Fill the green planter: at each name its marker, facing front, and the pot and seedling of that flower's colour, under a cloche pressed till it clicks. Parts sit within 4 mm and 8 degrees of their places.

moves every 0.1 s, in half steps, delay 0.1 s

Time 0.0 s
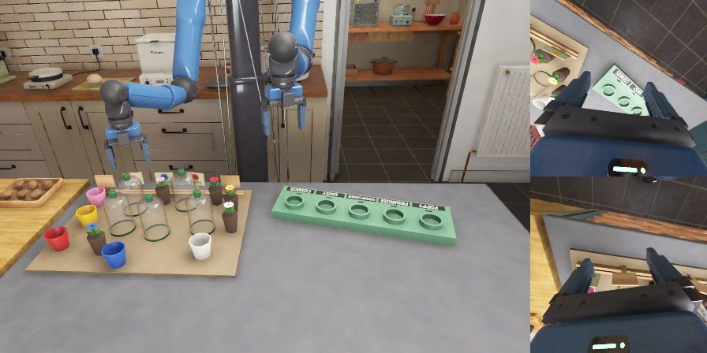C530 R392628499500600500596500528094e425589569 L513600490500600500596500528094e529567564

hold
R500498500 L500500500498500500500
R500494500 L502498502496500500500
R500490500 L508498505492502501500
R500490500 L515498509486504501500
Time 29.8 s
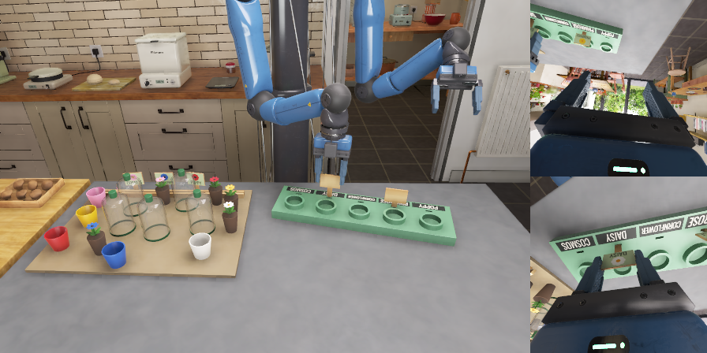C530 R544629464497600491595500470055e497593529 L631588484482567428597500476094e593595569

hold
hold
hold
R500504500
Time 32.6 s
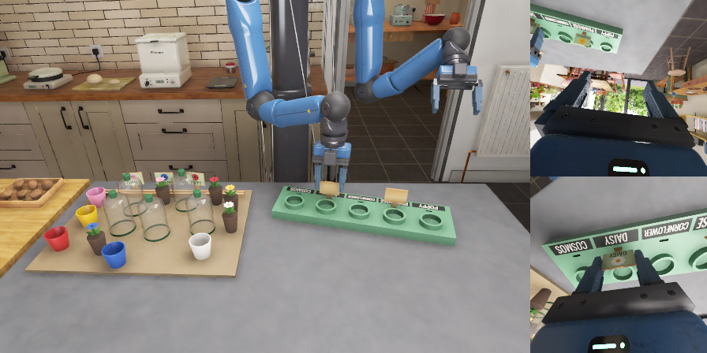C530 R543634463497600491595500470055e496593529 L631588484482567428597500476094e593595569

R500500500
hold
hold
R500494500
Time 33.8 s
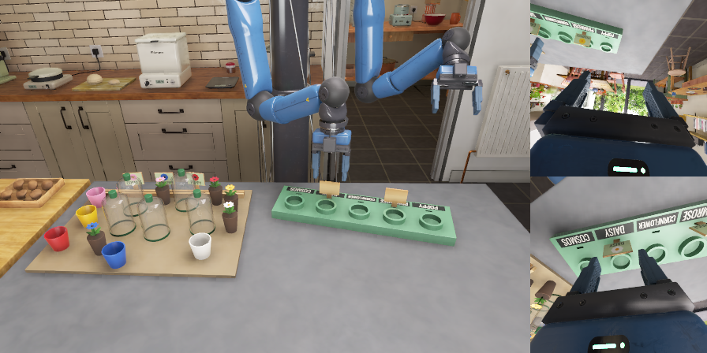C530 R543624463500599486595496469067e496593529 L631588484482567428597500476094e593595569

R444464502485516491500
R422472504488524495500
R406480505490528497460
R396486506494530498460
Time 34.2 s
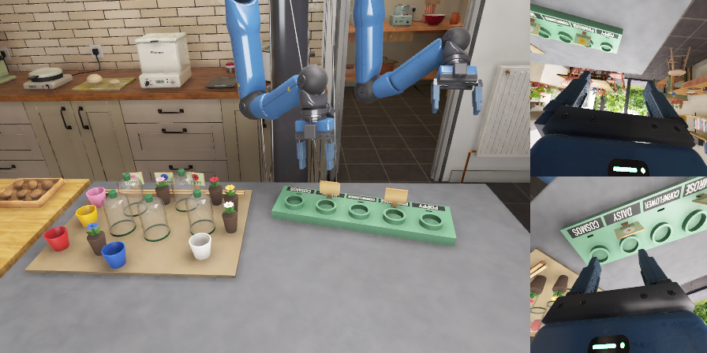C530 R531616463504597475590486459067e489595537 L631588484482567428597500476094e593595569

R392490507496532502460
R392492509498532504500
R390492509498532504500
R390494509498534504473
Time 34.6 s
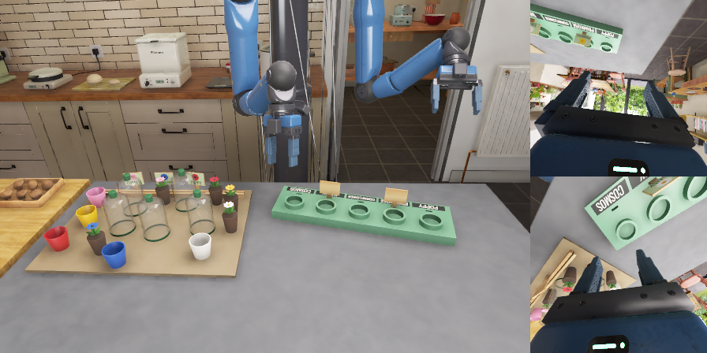C530 R508614465498596472578484439053e483595547 L631587484482567428597500476094e593595569

R388494509498534504500
R388492509498532506500
R388492509498532506500
R389494511498532506500
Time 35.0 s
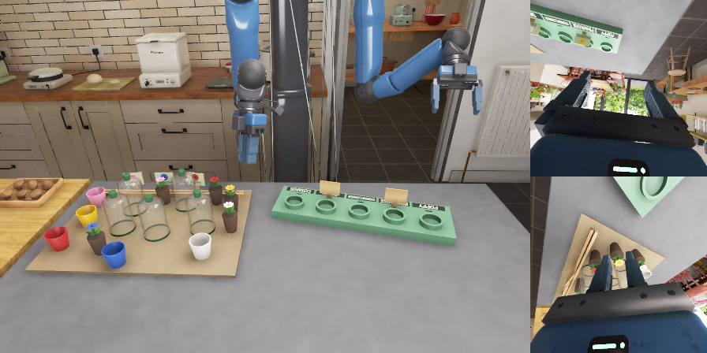C530 R483612467489595472561484422026e484595553 L631587484482567428597500476094e593595569

R389494511500534506500
R389494511500534506500
R388494509500532506500
R390496509500532504500
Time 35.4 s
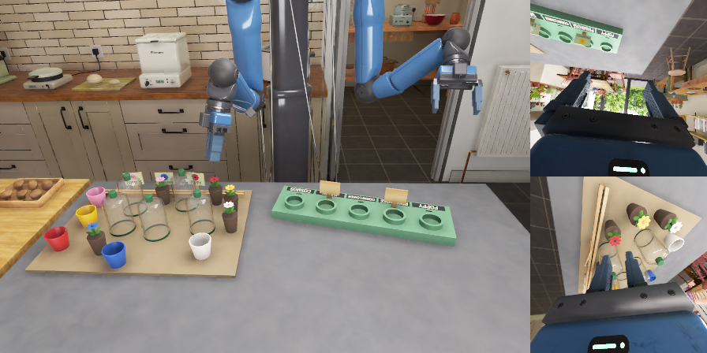C530 R459610469479595475540485410026e487595551 L631588484482567428597500476094e593595569

R391498511500532504500
R392506511504532502500
R400514510508530499500
R413524511512526495500
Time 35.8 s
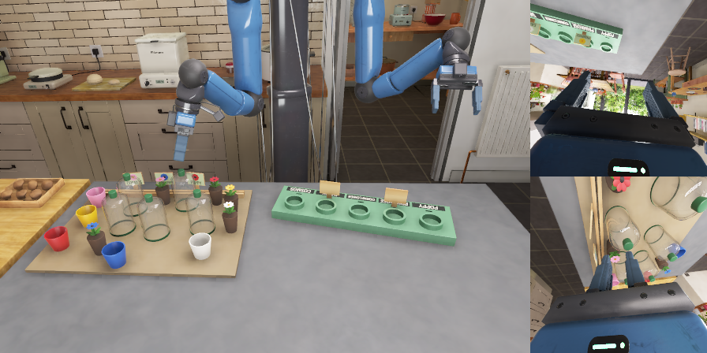C530 R435610472472594482518487402026e485595543 L631588484482567428597500476094e593595569

R429530510513522493500
R448530506513516491500
R464524505511510491500
R480516504507506493500
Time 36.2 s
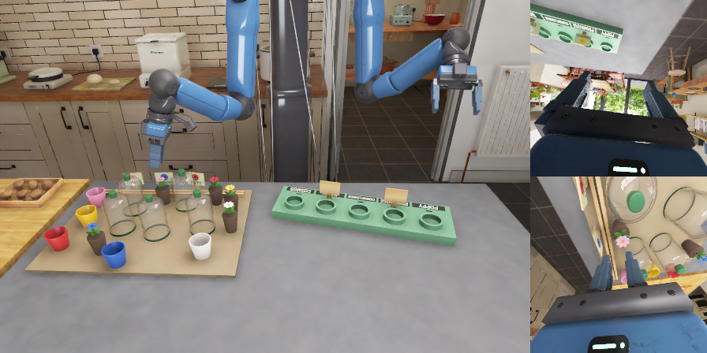C530 R420616474476597495501496400026e478594534 L631587484482567428597500476094e593595569

R492508503506504496500
R498504502
hold
hold
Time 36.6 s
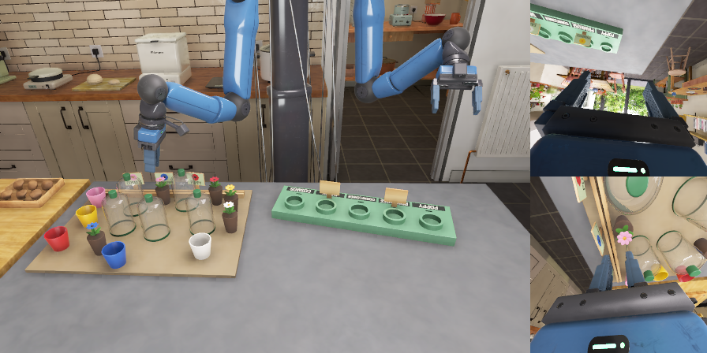C530 R417619475480598501497500400026e475594531 L631588484482567428597500476094e593595569

hold
hold
R503502510
R508504519
R512506529500498500500
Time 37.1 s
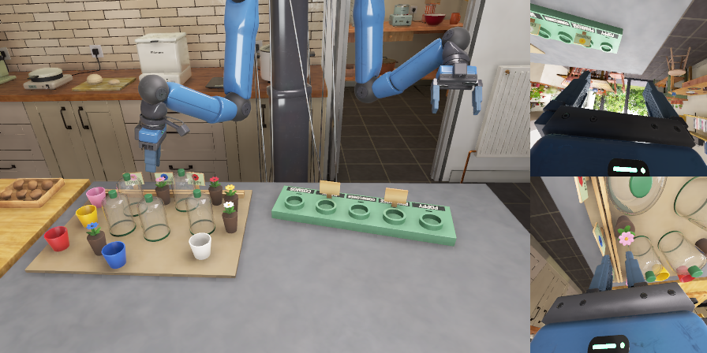C530 R417619476479598501497500400026e475594532 L631588484482567428597500476094e593595569

R515510535
R513518533
R510526523
R505534514
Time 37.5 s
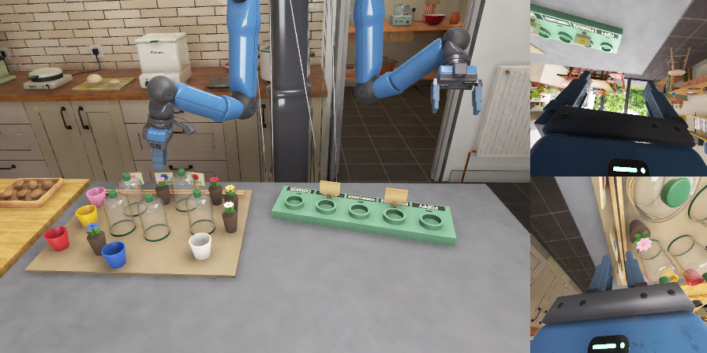C530 R420622483479598500498500400026e480595538 L631588484482567428597500476094e593595569

R502540506
R500536502
R500528500500500500474
R500518500
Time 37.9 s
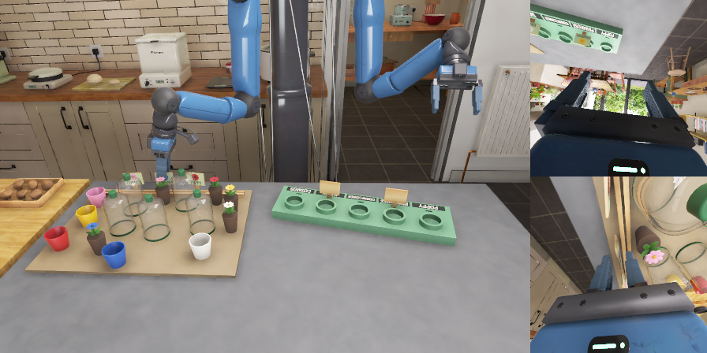C530 R421630484480598501498500400026e483595541 L631588484482567428597500476094e593595569

R500508500
R502502500
hold
R500500500
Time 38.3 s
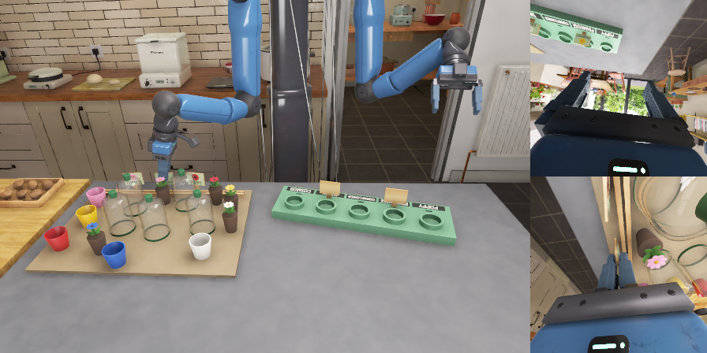C530 R421632484479598500498500400003e484595542 L631587484482567428597500476094e593595569

hold
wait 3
R500494500
R500486500
R500476500500498502500
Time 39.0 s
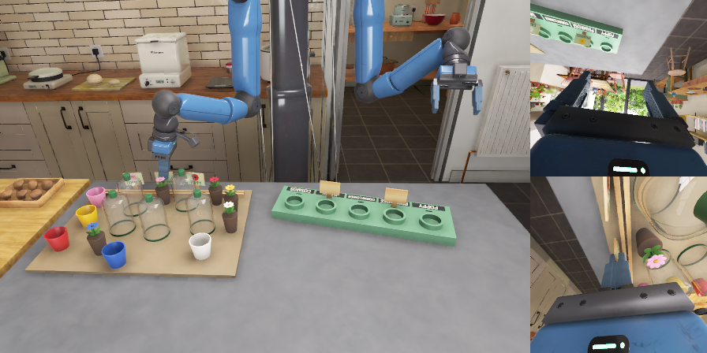C530 R421631484479598500498500400002e484595542 L631588484482567428597500476094e593595569

R500464500500498504500
R504450498501496510500
R512440497501492516500
R528436494502482520500
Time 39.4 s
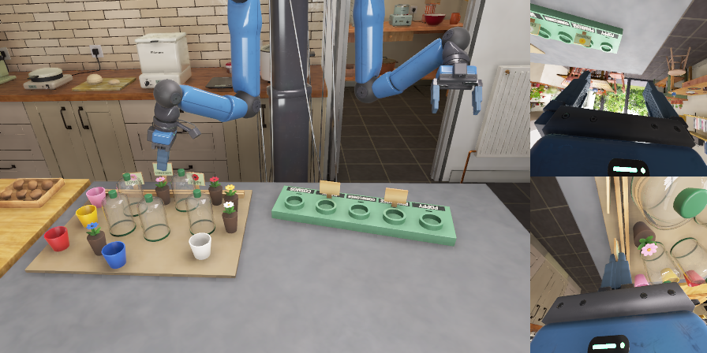C530 R421622484474597500501500400002e483595541 L631587484482567428597500476094e593595569

R543436489502472522500
R563444485502462520500
R579456482501452516500
R591472479503446510500
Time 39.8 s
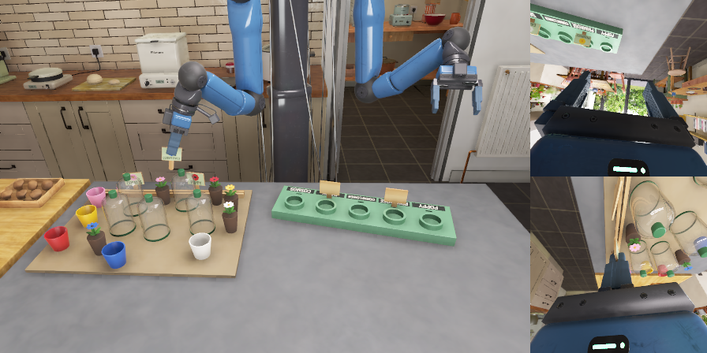C530 R433609481460591493525503403002e486595546 L631588484482567428597500476094e593595569

R600484476504442506500
R606494475504440502500
R608498475504438500500
R610500475504438498500
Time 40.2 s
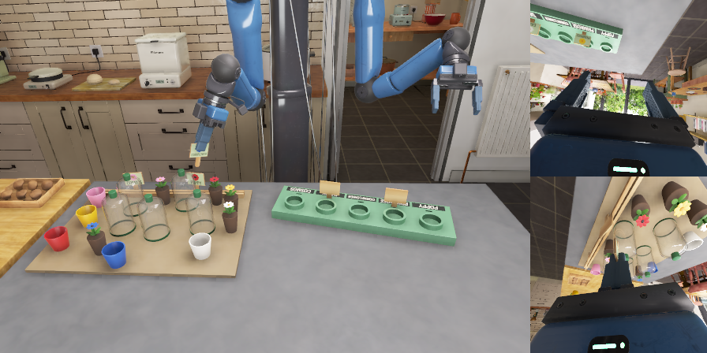C530 R455606476462590478563508423002e487594556 L631588484482567428597500476094e593595569

R610502475506438498500
R610504475506438500500
R613504477504438500500
R613502477504438500500
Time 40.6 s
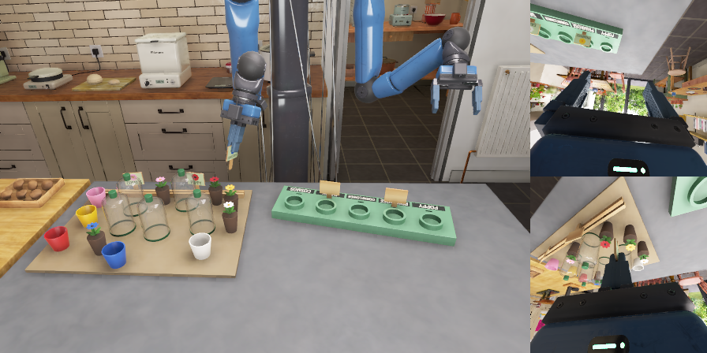C530 R479606471475591466591511461002e483594558 L631587484482567428597500476094e593595569

R613502477506438500500
R615502479506438502500
R615502479506438502500
R613502479506438502500
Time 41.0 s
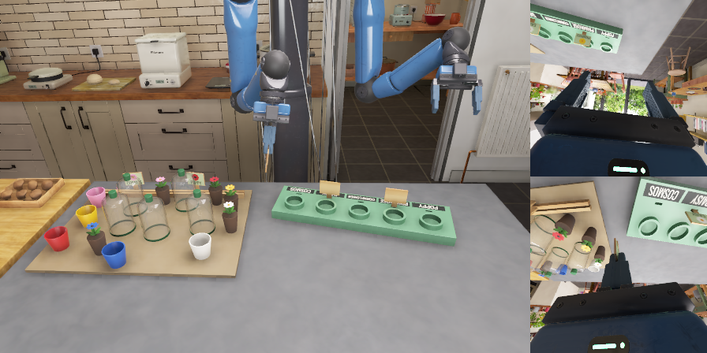C530 R504606466490592461599513506002e481595552 L631587484482567428597500476094e593595569

R613502479504438502500
R613500479504438504500
R613500481506438504500
R611504483506438504500
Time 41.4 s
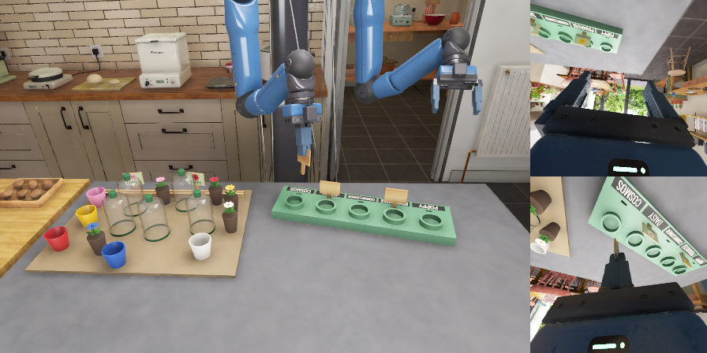C530 R528606462505593464585516551002e487595540 L631587484482567428597500476094e593595569

R609508483508440503500
R603518484510442503500
R593532487514448503500
R577548490516456501500
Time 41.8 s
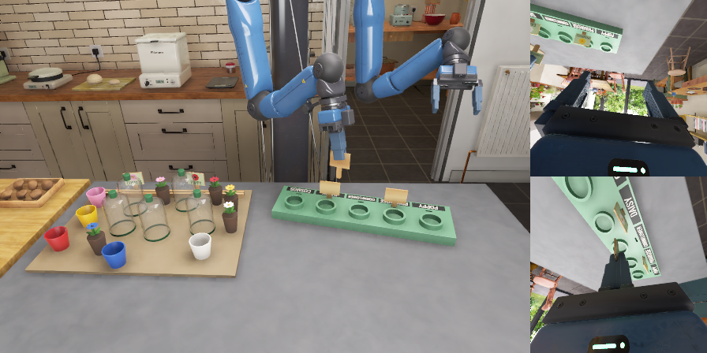C530 R551609459515596475554513583002e497593528 L631588484482567428597500476094e593595569

R562558493516464499500
R544558497514474499500
R528552498512484499500
R514538499508492499500
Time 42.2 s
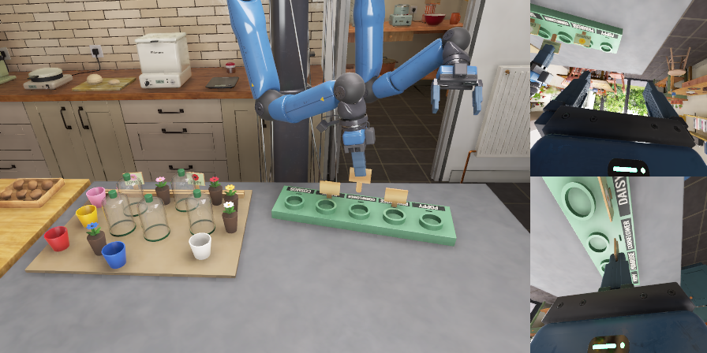C530 R564621458519598490532503595002e503591521 L631588484482567428597500476094e593595569

R506522500504496500500
R502508500
hold
hold
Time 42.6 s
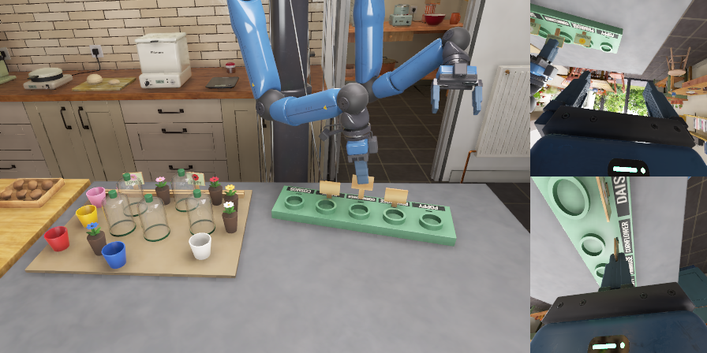C530 R565625457519598493529501596002e504590520 L631588484482567428597500476094e593595569

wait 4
R500504500
R502510500
R500512500
R500512500
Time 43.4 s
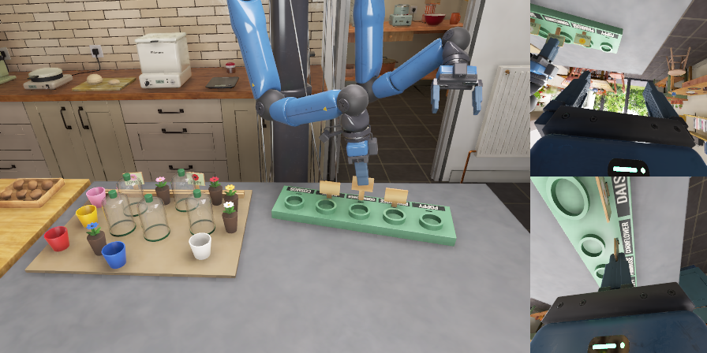C530 R565627457519598493529501596002e504590520 L631588484482567428597500476094e593595569

R500510500
R500510500
hold
hold
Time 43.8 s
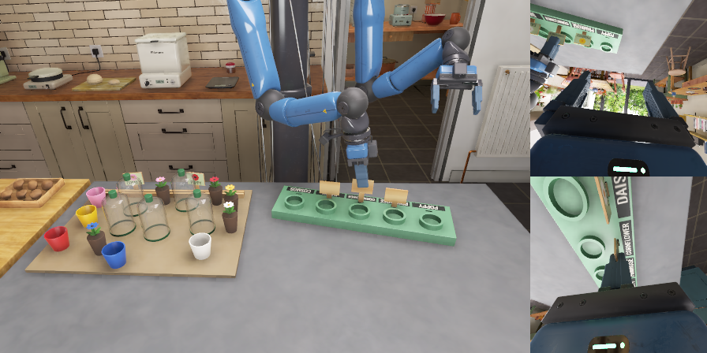C530 R565628457520598493529501596002e504590521 L631587484482567428597500476094e593595569

R500508500
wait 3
R500504500
R500502500
R500502502500500500500
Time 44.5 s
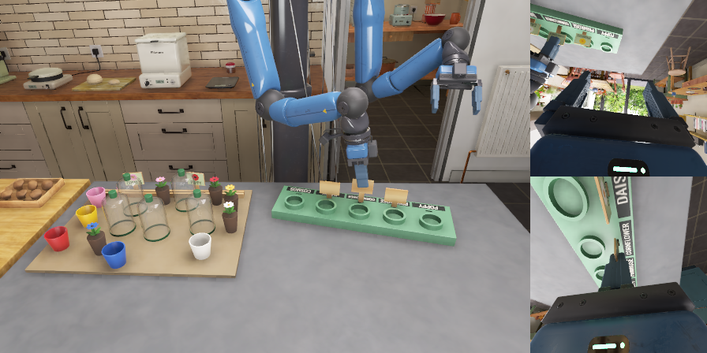C530 R565628457519598493529501596002e504590521 L631587484482567428597500476094e593595569

R500502506
R503502508
hold
R500504504
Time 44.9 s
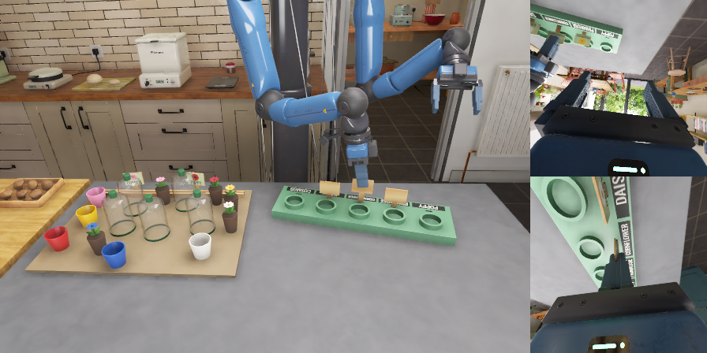C530 R565629458519598493530501596002e504590521 L631588484482567428597500476094e593595569

R500506500
hold
hold
hold
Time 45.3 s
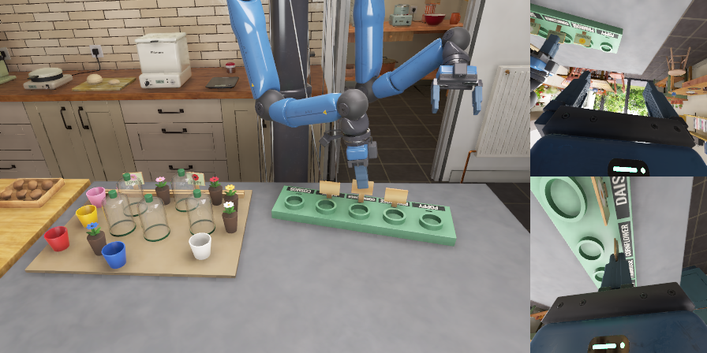C530 R565629458519598493529501596002e504590521 L631587484482567428597500476094e593595569

hold
R500508500
R500514500
R500514500
R500512500
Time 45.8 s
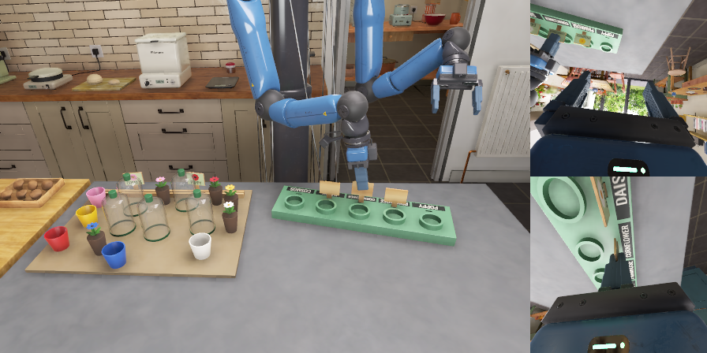C530 R566631458519598493529501596002e503590521 L631587484482567428597500476094e593595569

R500508500
hold
R498500500
hold
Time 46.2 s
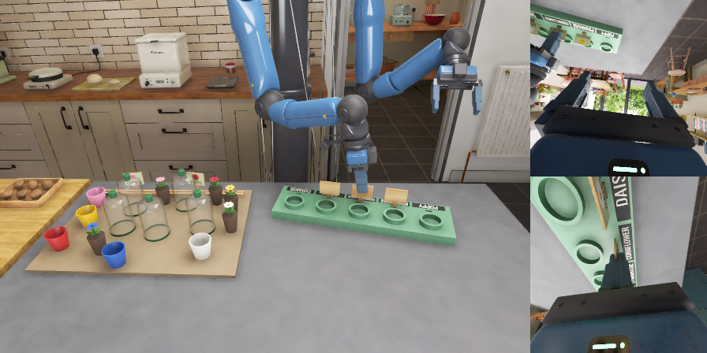C530 R566633458519598493529501596002e503591521 L631588484482567428597500476094e593595569

hold
hold
R500500500500500500521
hold
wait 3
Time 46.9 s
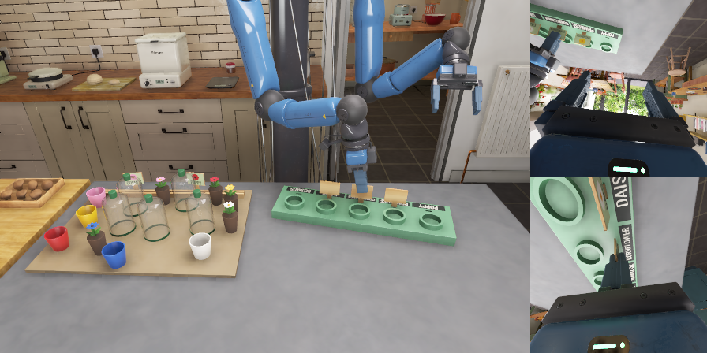C530 R565633458520598493529501596004e503591522 L631588484482567428597500476094e593595569

R500500500
hold
hold
R500492500
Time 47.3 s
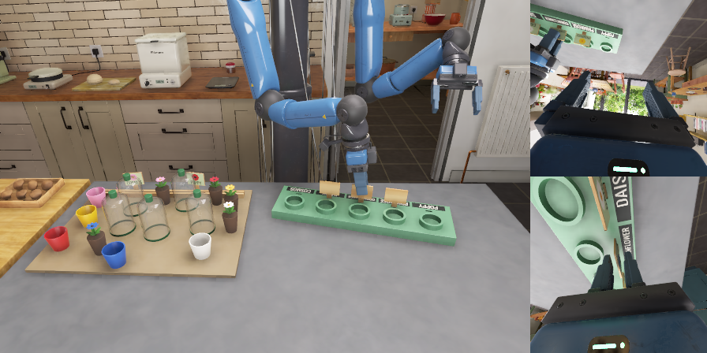C530 R565633458520598493529501596023e503591522 L631588484482567428597500476094e593595569

R500482500
R498466500
R494452500500504500500
R484442501498508498500
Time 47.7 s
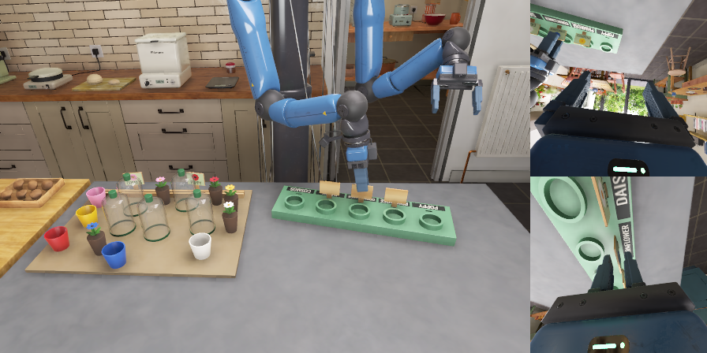C530 R565629458520598493529501596023e504590521 L631588484482567428597500476094e593595569

R472438502496512496500
R456448503496520496500
R444462502496526494500
R432478503494530494500
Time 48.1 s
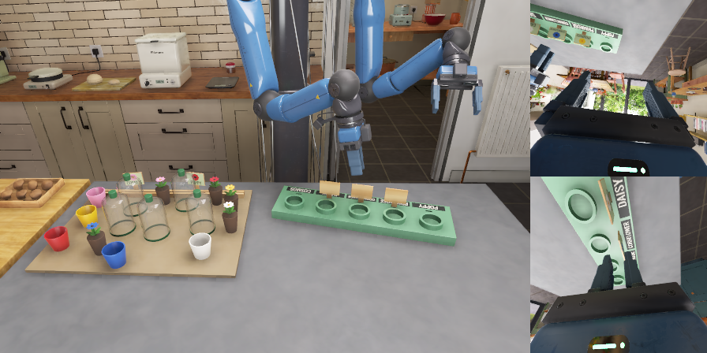C530 R559616458521597488539503592023e501591522 L631588484482567428597500476094e593595569

R426488506496534494500
R422494504498536496500
R420498504498536498500
R418498507498538498500
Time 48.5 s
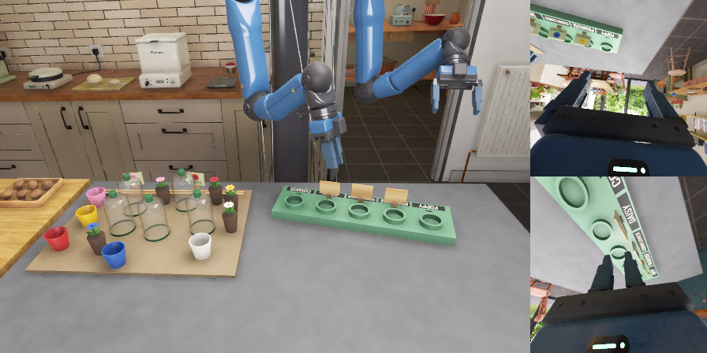C530 R543613459521596480561503579023e493594530 L631587484482567428597500476094e593595569

R418498507500538498503
R418498507500536498500
R416498507498536498500
R416498505498538498500
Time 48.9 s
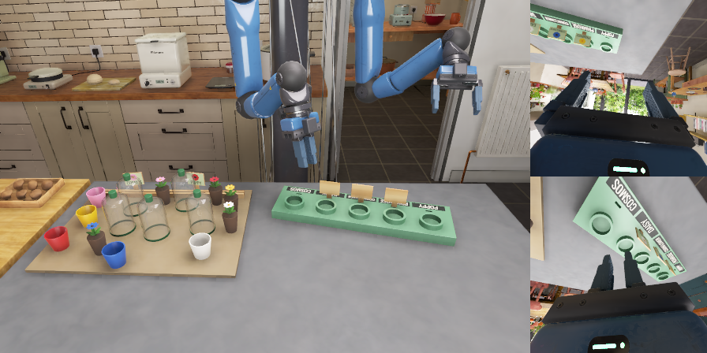C530 R525613460516595474581502559023e486595540 L631588484482567428597500476094e593595569

R418498505500538498500
R418498507500536500500
R416498509498536500500
R418498507498538500500
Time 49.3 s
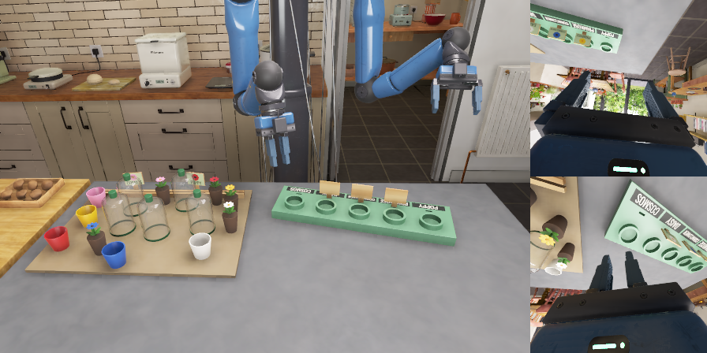C530 R507612462510595469594501534026e484595548 L631587484482567428597500476094e593595569

R418498507498538500500
R416498507498536500500
R416498507500536500500
R416498507500538500500
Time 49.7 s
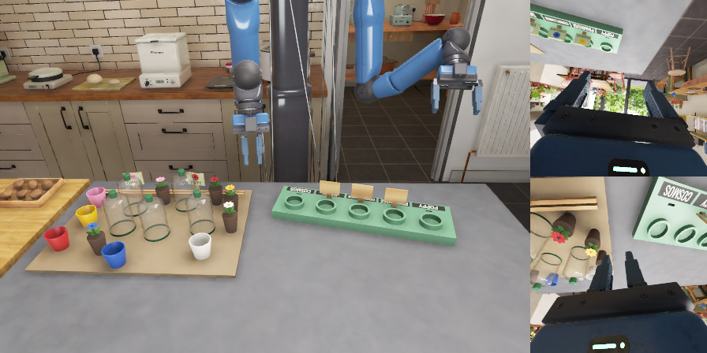C530 R488612463502594466600501506026e484595553 L631587484482567428597500476094e593595569

R416498509500538500500
R416498509500536500500
R416498509500536500500
R416498509500538500500
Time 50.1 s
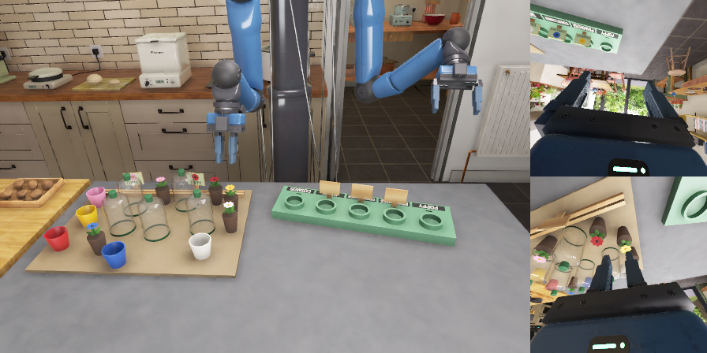C530 R470611465493594467597499478026e487595553 L631588484482567428597500476094e593595569

R416496509498538500500
R416496509498538500500
R416498509500538500500
R416498509500536500500
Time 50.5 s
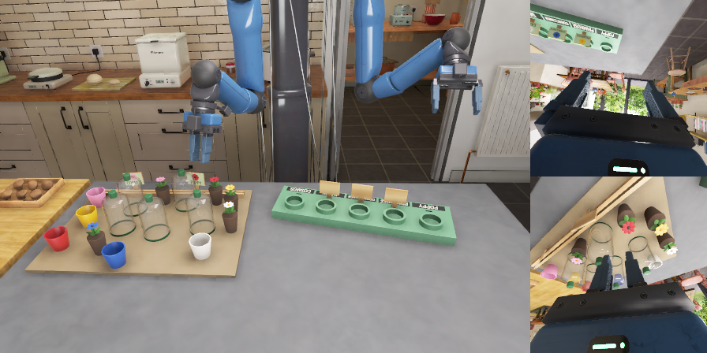C530 R451611467485594469587498451026e487595549 L631588484482567428597500476094e593595569

R416498509500536500500
R416500509500538500500
R418500509500538498500
R419502511500536498500
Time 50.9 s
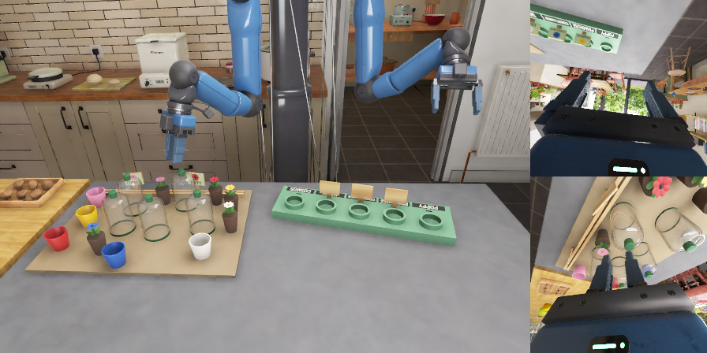C530 R433611469477594475570497428026e484595542 L631588484482567428597500476094e593595569

R419504511500536498500
R419506511500536498500
R421506510502538496500
R423508512504536496500
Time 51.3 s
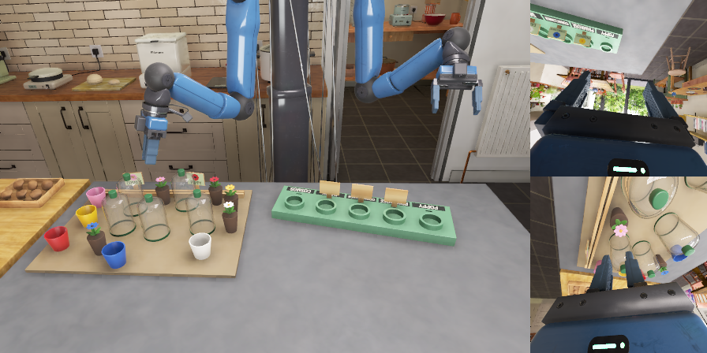C530 R414612471474595481547496412026e477594534 L631588484482567428597500476094e593595569

R423514512504534494500
R431522510506532494500
R441530509506530494500
R454532508506524494500
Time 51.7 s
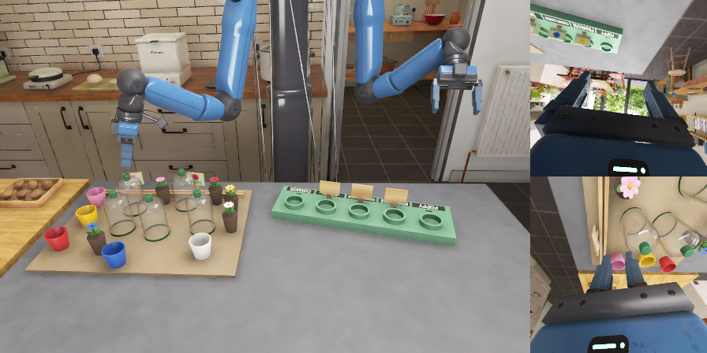C530 R398615474475596491522497402026e467592527 L631587484482567428597500476094e593595569

R466530507504516494500
R480524504504508496500
R492516503502504498500
R498506500
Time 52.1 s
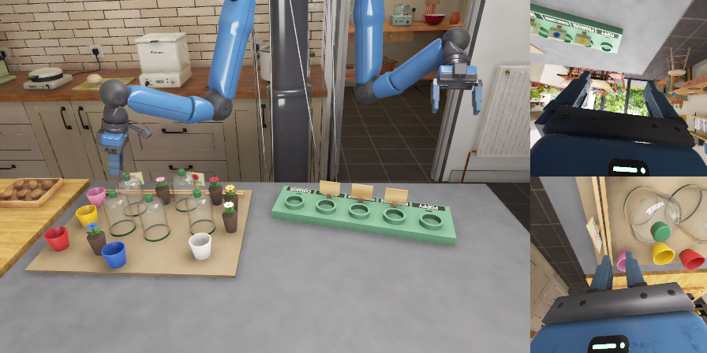C530 R390622475479598498509500400026e461590524 L631587484482567428597500476094e593595569

hold
hold
R500500500
hold
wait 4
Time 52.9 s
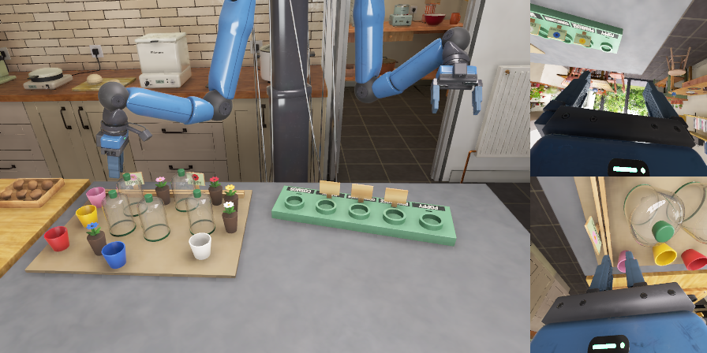C530 R390623475479598498508500400026e461590524 L631588484482567428597500476094e593595569

hold
R507500509
R514502521
R520504530
R525506536
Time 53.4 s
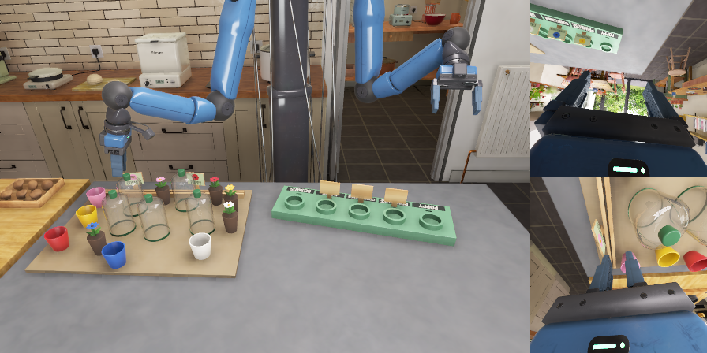C530 R392623478479598498508500400026e463591526 L631588484482567428597500476094e593595569

R523508534
R518512527
R509524515
R502532506
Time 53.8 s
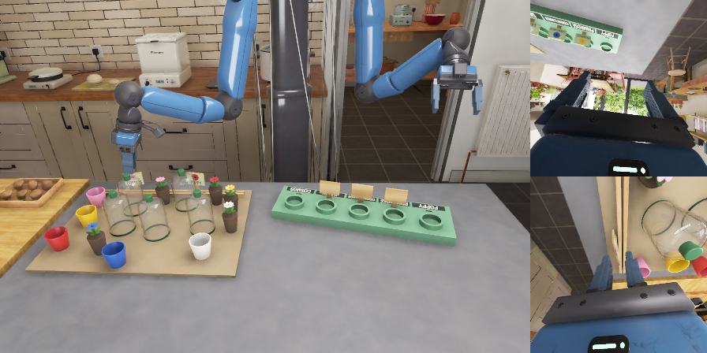C530 R396626485479598498508499400026e469593531 L631588484482567428597500476094e593595569

R500530502
R500524500502500500474
R500514500
R500506500500500500500
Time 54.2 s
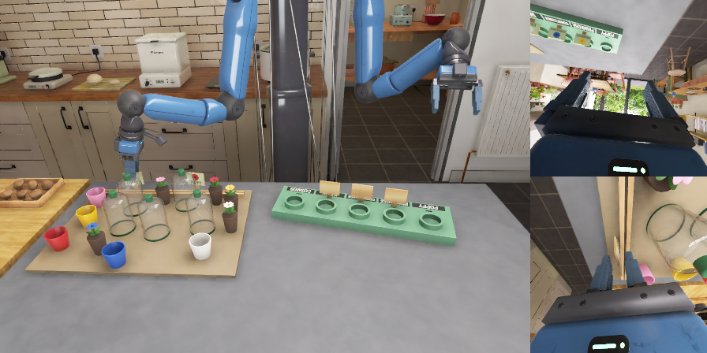C530 R396632485479598499508501400026e470593532 L631587484482567428597500476094e593595569

hold
hold
hold
hold
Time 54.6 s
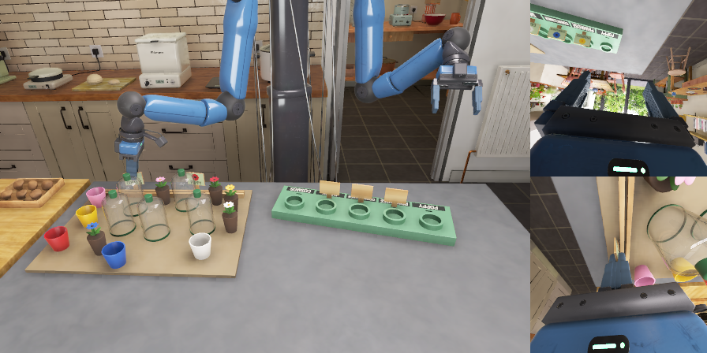C530 R396632485479598499508500400002e471593532 L631588484482567428597500476094e593595569

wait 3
R500494502
R502484502
R504466500500498500500
R508450499502494504500
